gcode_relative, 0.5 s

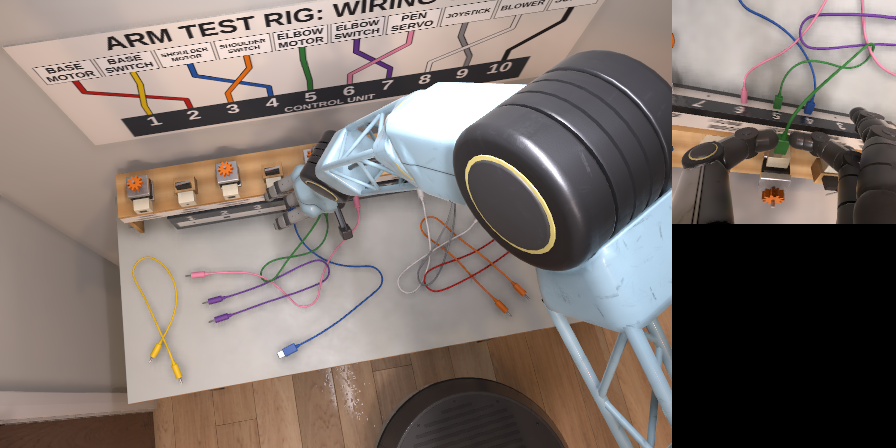R 730 260 139, 22 4 -97, -6 100 3, 11, tips 0 -19 157, 30 94 176, 0 16 159, -30 95 177. Base. Camera 362 338 1157, 28 -8 -96, -27 -96 0

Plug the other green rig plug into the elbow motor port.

G91 G1 X-17.3 Y1.9 Z-3.8 A2.2 B3.5 C-1.7 S14.1
M100 (thumb) 0.0 -15.6 8.1
M100 (middle) 0.0 22.2 13.1
M100 (base) 0.3 0.0 -0.1
